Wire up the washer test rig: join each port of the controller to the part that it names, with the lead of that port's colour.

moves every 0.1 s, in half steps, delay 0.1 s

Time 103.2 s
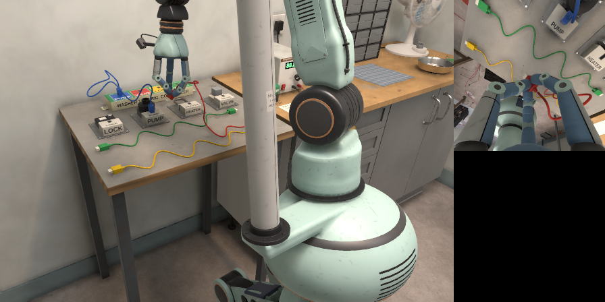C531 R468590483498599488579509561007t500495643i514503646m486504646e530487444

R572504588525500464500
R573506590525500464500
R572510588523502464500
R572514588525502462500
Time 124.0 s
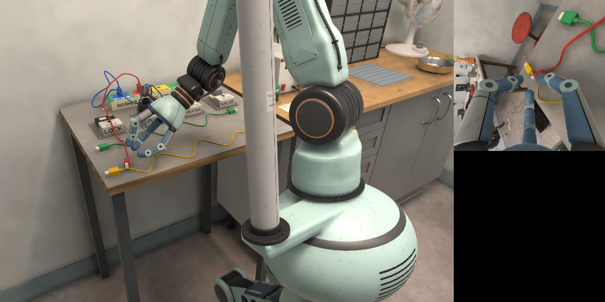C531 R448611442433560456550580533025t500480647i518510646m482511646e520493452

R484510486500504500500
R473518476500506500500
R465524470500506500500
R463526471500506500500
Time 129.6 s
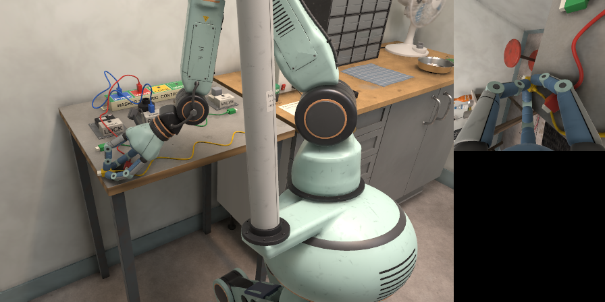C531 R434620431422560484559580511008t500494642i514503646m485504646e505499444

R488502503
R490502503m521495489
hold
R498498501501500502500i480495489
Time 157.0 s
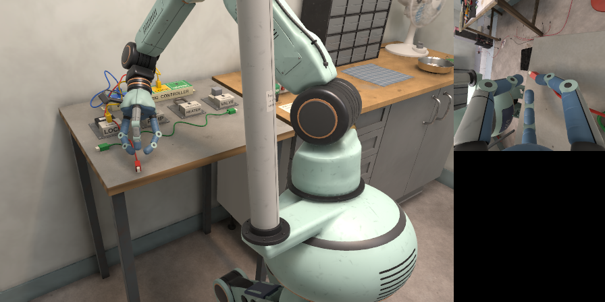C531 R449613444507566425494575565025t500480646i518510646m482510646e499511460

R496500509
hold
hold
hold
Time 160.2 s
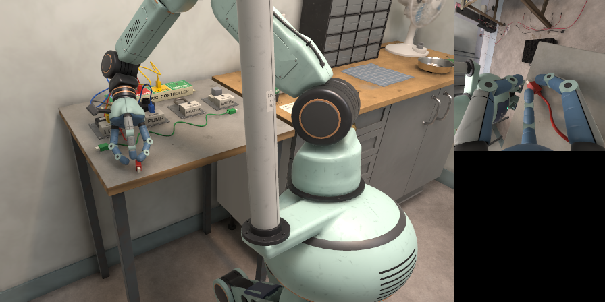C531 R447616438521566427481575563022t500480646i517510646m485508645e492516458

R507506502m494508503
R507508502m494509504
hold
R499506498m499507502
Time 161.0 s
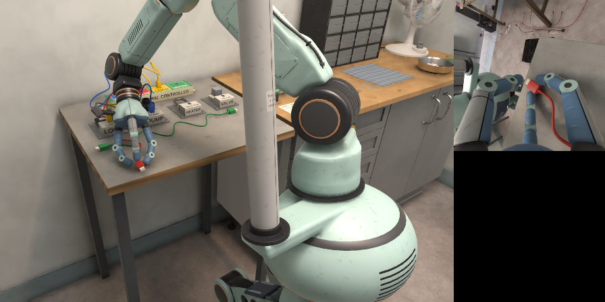C531 R449618439521566427481576563028t500480646i517510646m480514648e492516459

hold
hold
hold
hold
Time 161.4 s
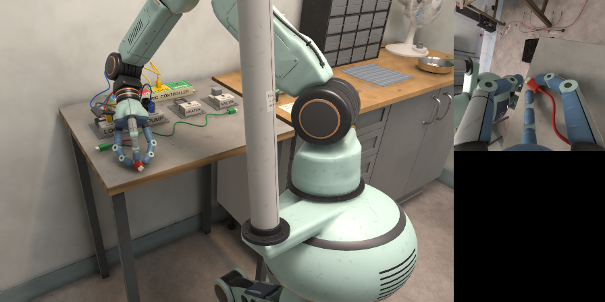C531 R449618439521566427481575563025t500480646i517510646m481510647e492516459

hold
hold
R502492499500494500500
R503484497500488500500
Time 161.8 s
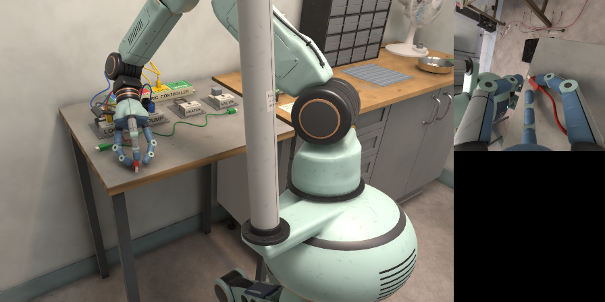C531 R449618439521566427481575563025t500480646i518510646m482510647e492516459

R507484494500482500500
R509490495500478500500
R513496501500486500500
R513500503500494500500
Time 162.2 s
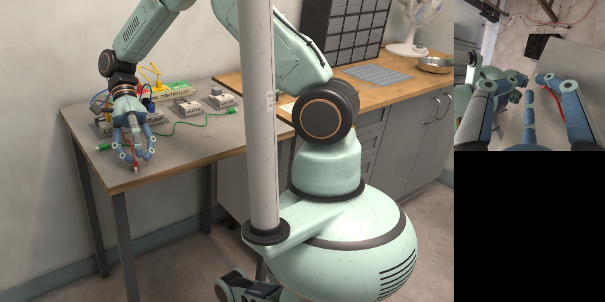C531 R450615438530566431474575560025t500480646i517510646m482510647e491516457

R512504505
R507506504
R507508504
R509506504
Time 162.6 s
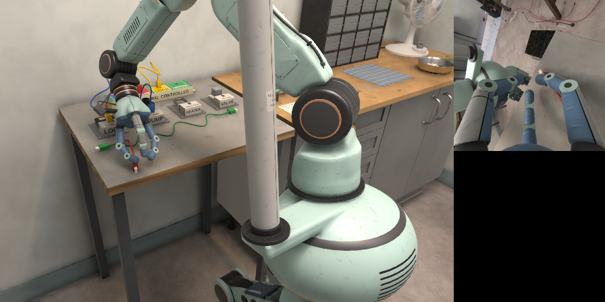C531 R453615439531566432472575560025t500480646i518510646m482510647e492515457

R509506504
R509508504
R507508504i501503501
R505508503
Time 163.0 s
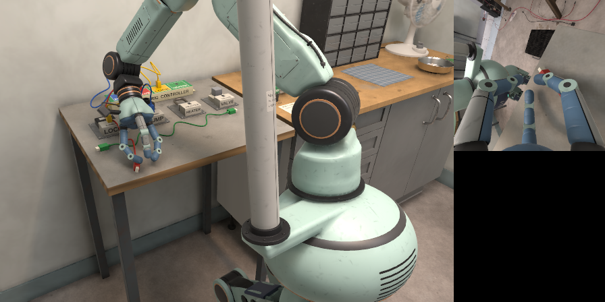C531 R455617440531566431472575559024t500480646i517507645m482510647e492515458

Ri501505502
Ri501506502
Ri501507502
Ri501508502
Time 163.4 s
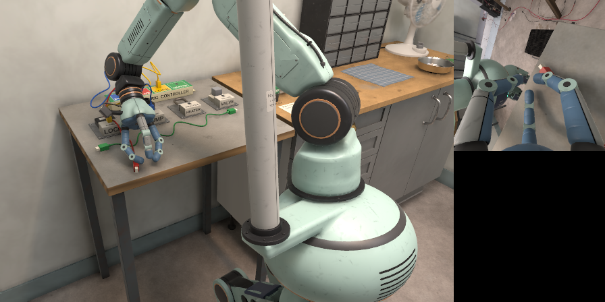C531 R455617440531566431472575560024t500480646i518506646m482510647e492515458

Ri501509502
R502494499
R498484501499502498500i501510502
R482482511499504498500i501509502
R466482520500506500500i500502500
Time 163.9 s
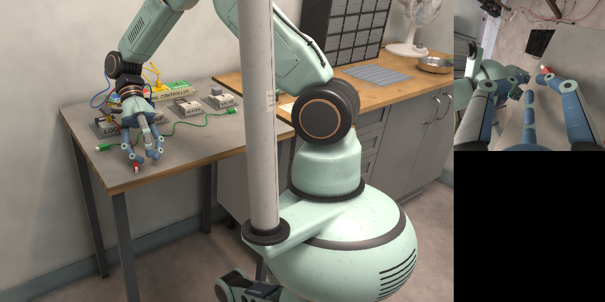C531 R455616440531566431472575560026t500480646i518513647m482510647e493514458

R463490523500508500500i500496499
R468498519500508500500i500494499
R477502515
R488502508500502500500
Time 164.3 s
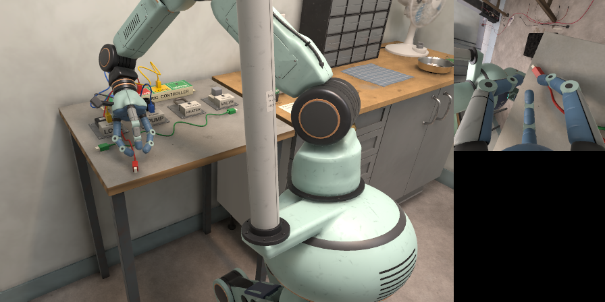C531 R448613444528566430476575561026t500480646i518512647m482510647e491517459

R494502502500502500500
R498500501
hold
hold
R501504496498508499500
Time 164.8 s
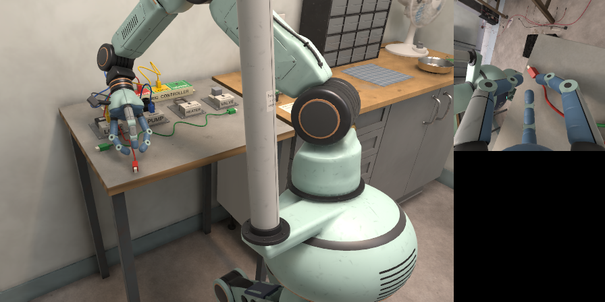C531 R446614445527566429476575561026t500480646i518510647m482510647e491518460

R502510491495516497500
R503518487491520498500
R505524480491522496500
R506524476493516498500
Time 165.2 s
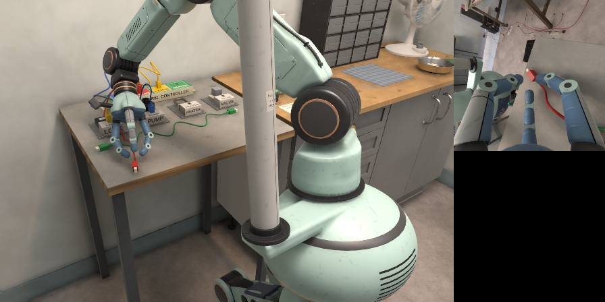C531 R446616444520563425483578560026t500480646i518510647m482510647e491519461

R504518476
R502512485
R501508496
R500504500
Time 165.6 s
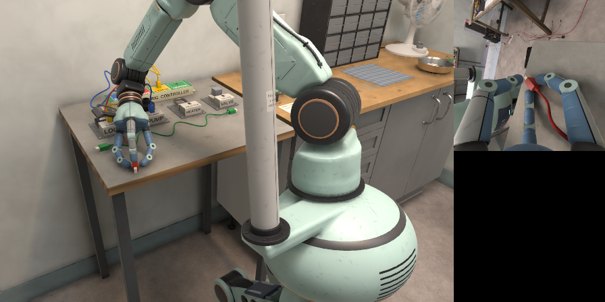C531 R447620439516560422488580559026t500480646i518510647m482510647e491519462

hold
hold
R499498502498498499500m501500500
R497496505493496498500
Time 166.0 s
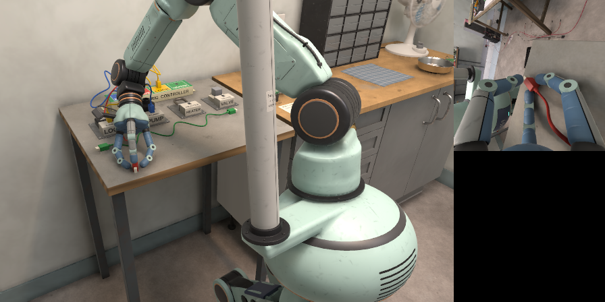C531 R447620439516560422488580559025t500480646i518510647m482510647e491520462

R497498505493496498500
R499500504494496500500
hold
R500502500
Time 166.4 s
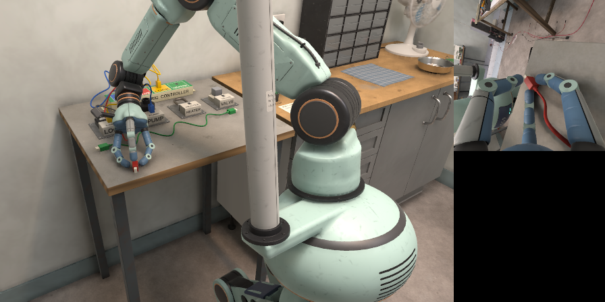C531 R447620440519556419487583555025t500480646i518510647m482510647e489522463

hold
hold
Rt500504501i495497500m505497500
hold
Rt500504500m505497499
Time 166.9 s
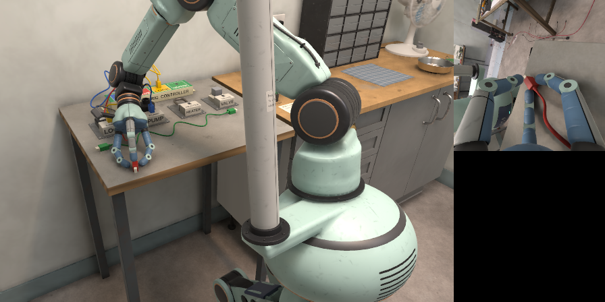C531 R446620440519556419487583555025t500480646i518510647m482510647e489523463

Rt500506500i495497500m506497500
Rt500506500i497499500m503499500
Ri499500499m501500500
Rt500506500
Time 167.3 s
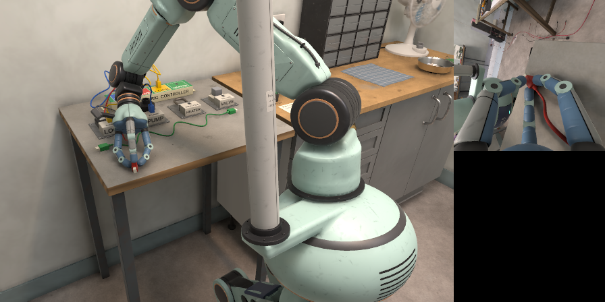C531 R446620440519556419487583555013t500487647i514507648m487507648e489523463

Rt500506500
Rt500506500
Rt500503498i495498498m506497497
Rt500507495i487493494m514492493
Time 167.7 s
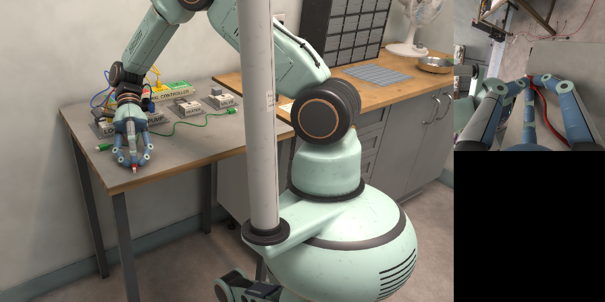C531 R446620440519556419487583555010t500493648i514508647m487508648e489523463

R500500500t500512491i481489488m520489487
Rt500513491i480489487m520489487
Rt500512493
Rm519491488
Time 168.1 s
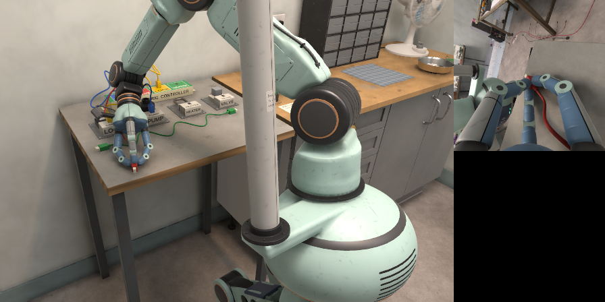C531 R446620440519556419487583555005t500495645i512506646m489505646e489523463

Rt500511494i480491488
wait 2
R500498500
R500486500
R500472500
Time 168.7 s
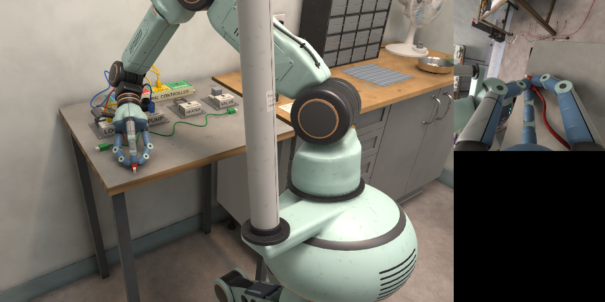C531 R446620440519556419487583555005t500495645i512506646m489505646e489523463

R500464500
R500466500
R500474500i480492488m520492488
R500486500
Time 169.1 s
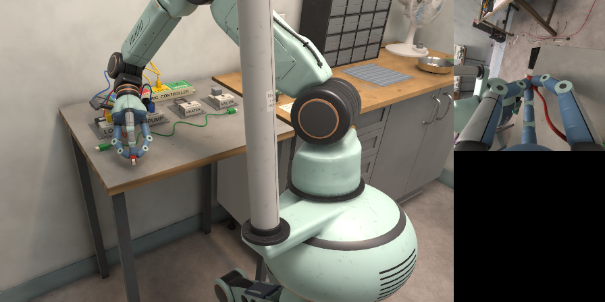C531 R446613440519556419487583555005t500495645i512506646m489505646e492519462

R500494500
hold
hold
hold
